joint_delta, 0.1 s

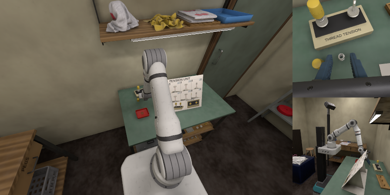R joints 6 51 113 0 -22 1, 668 -67 53, 61 -7 -79, -12 -99 -1, 36. Torso joints 579. Base. Head -18 48. Camera -2 126 809, 64 -21 -74, -31 -95 0

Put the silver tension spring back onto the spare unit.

R500520543496376498500 B500500500
